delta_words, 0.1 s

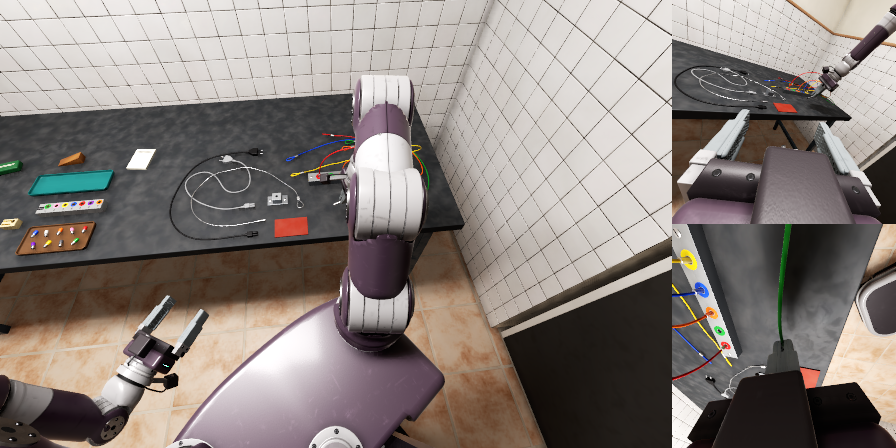R 29 726 561, -21 95 22, 28 27 -92, 2. L -343 650 185, 38 7 92, 91 -19 -36, 94. Camera 810, 0 84 54, 100 0 0

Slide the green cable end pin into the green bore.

R left 5 up 8 away 17 tipaway 5 ccw 6 tipright 6 close 2 L right 0
